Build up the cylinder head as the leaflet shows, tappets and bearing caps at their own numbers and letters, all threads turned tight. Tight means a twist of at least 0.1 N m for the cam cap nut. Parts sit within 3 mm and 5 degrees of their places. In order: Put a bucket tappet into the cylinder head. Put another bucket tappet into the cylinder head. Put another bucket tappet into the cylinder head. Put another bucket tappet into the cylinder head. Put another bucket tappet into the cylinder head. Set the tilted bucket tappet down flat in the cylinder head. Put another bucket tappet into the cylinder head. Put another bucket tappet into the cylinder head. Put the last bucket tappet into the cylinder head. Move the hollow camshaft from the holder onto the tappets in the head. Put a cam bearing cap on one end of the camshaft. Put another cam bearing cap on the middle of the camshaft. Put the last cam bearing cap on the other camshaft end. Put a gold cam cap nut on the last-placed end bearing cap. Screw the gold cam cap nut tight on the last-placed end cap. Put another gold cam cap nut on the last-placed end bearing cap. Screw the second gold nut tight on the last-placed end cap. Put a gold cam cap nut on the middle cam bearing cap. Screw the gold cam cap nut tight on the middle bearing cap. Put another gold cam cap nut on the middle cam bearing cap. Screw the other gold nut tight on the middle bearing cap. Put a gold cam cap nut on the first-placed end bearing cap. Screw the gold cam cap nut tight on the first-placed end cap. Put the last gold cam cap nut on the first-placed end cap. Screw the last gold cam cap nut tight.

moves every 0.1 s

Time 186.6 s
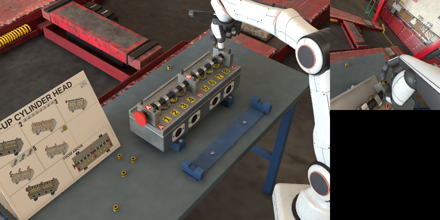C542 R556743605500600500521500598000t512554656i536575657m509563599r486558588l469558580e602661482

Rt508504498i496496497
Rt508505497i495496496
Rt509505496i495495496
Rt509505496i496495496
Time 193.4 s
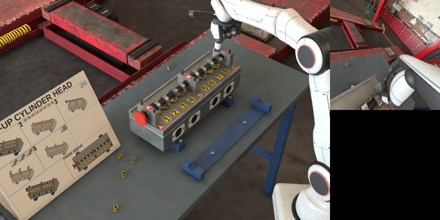C542 R556743605500600500521500598002t524549655i526580658m509563599r486558588l469558580e602661482

Rt497497499i502503499
Rt491500499i507500499
Rt487504500i511496500
Rt488506500i510494500
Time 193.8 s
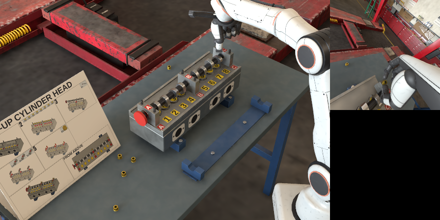C542 R556743605500600500521500598005t516546655i533583657m509563599r486558588l469558580e602661482

Rt494507500i505494500
Rt502507499i499493498
Rt506508498i495492497
Rt507508498i495493497
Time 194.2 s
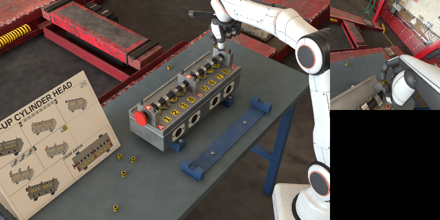C542 R556743605500600500521500598000t512554655i536575656m509563599r486558588l469558580e602661482

Rt507505499i496495498
Rt508505498
Rt508504498i496495497
Rt508505497i495495496
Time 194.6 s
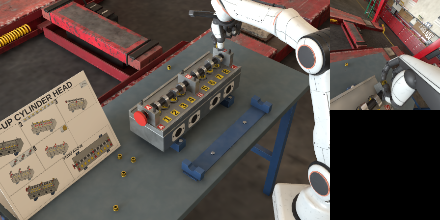C542 R557743606500600500521500598000t515552656i534577658m509563599r486558588l469558580e602661482

Rt509505496i495495496
Rt509506496i495495496
Rt509506496i496494496
Rt508507496
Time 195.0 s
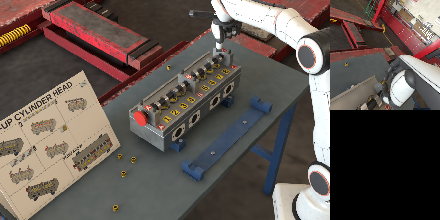C542 R557743606499600500521500598000t521550655i527580658m509563599r486558588l469558580e602661482

hold
Rt502498500i500502499
Rt500495500i499505499
Rt498495500i500504499
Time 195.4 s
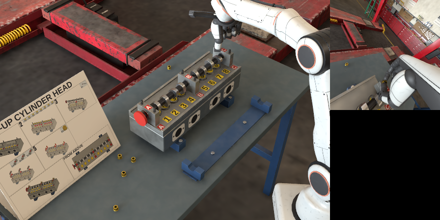C542 R556743605499600500521500598004t525547655i525582657m509563599r486558588l469558580e602661482

Rt494498500i505502500
Rt489502500i510498500
Rt488506500i512494500
Rt491507500i507494500
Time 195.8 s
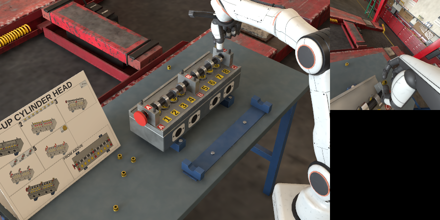C542 R556743605500600500521500598003t514548655i536581657m509563599r486558588l469558580e602661482

Rt498507499i501494499
Rt504508499i496493498
Rt507508498i495492497
Rt507505499i496495498
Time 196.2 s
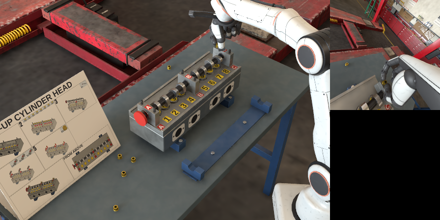C542 R556743605500600500521500598000t511554655i536575657m509563599r486558588l469558580e602661482

R500500499t508505498
Rt508505498i496495497
Rt509505497i496496497
Rt509505497i495496497
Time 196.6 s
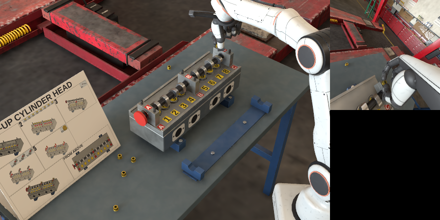C542 R556743605500600500521500598000t514552656i534576657m509563599r486558588l469558580e602661482

Rt510505496
Rt509506496i496495496
Rt508507497i497495497
Rt507507497
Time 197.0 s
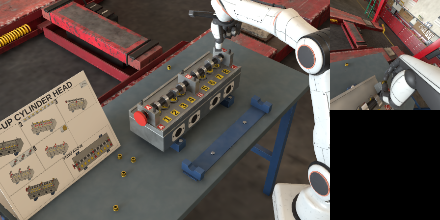C542 R556743605499600500521500598000t521550655i527579657m509563599r486558588l469558580e602661482

Rt503498500i499502500
Rt501495500i499505500
Rt500495500
Rt496497500i503503500
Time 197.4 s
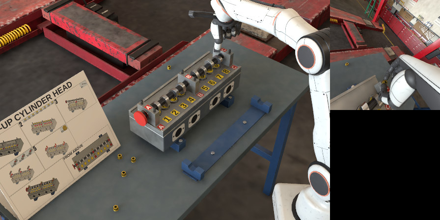C542 R556743605500600500521500598006t525546655i525583657m509563599r486558588l469558580e602661482

Rt491501500i508499500
Rt487504500i511496500
Rt489506500i510494500
Rt495506499i504494499
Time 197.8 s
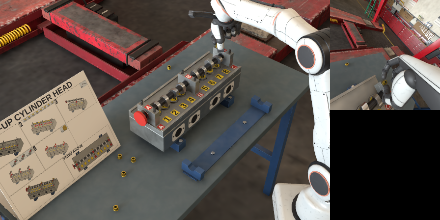C542 R556743605500600500521500598001t511549655i537580657m509563599r486558588l469558580e602661482

Rt502508499i498493498
R501499499t507509498i495492497
Rt507506499i495494498
Rt507505498
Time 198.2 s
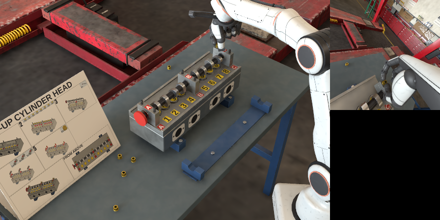C542 R556743605500600500521500598000t512554655i536575657m509563599r486558588l469558580e602661482

Rt507505498
Rt508505497i496495497
Rt508505497i495496497
Rt509505496i495495496
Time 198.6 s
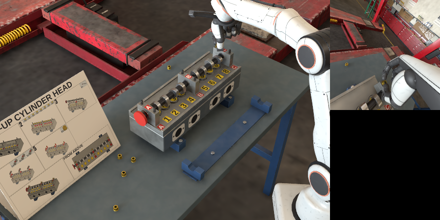C542 R556743606500600500521500598000t517551656i532578658m509563599r486558588l469558580e602661482

Rt508506496i495495496
Rt508506497
Rt507507497
Rt503499500i499500500
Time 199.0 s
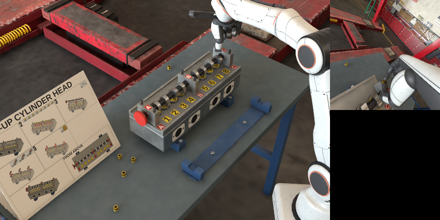C542 R557743605500600500521500598000t523550655i526580658m509563599r486558588l469558580e602661482

Rt502497500i499503500
Rt501495499i499505499
Rt498496499i501504499
Rt493499500i506501500
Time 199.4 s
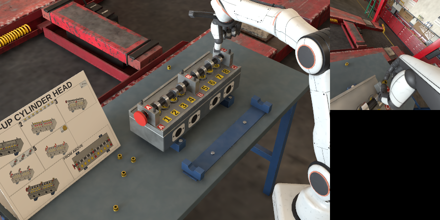C542 R556743605500600500521500598007t524545655i526584657m509563599r486558588l469558580e602661482

Rt488503500i511497500
Rt488506500i511494500
Rt493507500i506494500
Rt500507500i500493499
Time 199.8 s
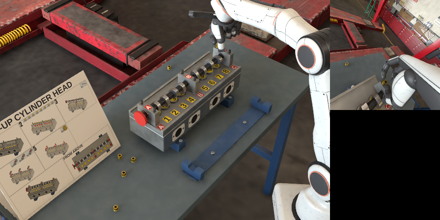C542 R556743605500600500521500598000t511550655i539579657m509563599r486558588l469558580e602661482

Rt505508499i495492498
Rt507508498i495492497
Rt507505499i496495498
Rt507505498
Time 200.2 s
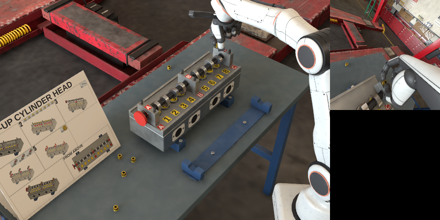C542 R556743605500600500521500598000t512554656i536575657m509563599r486558588l469558580e602661482

Rt508504497i496495496
Rt508505497i495495496
Rt509505497i495495496
Rt508506497i495495496
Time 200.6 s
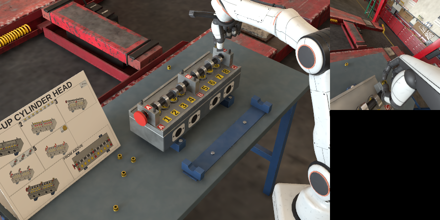C542 R557743606499600500521500598000t517551656i531578658m509563599r486558588l469558580e602661482

Rt509506496i496494496
hold
Rt506507496
Rt502498499i499501499
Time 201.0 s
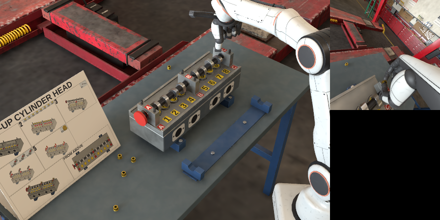C542 R557743605499600500521500598001t524549655i526580658m509563599r486558588l469558580e602661482

Rt501495500i499504499
Rt500495500
Rt495498500i504502500
Rt489502500i509499500
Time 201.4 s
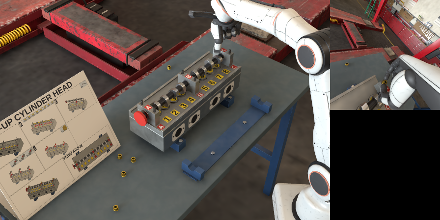C542 R556743605500600500521500598007t523545655i527584657m509563599r486558588l469558580e602661482

Rt487505500i512495500
Rt490506500i508494500
Rt497507499i502494499
Rt504508499i497493498
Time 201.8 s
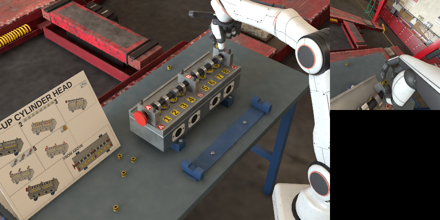C542 R556743605500600500521500598000t510552655i538577657m509563599r486558588l469558580e602661482

Rt507508498i495492497
Rt507505499
Rt507505498i496495497
Rt508505498i496495497
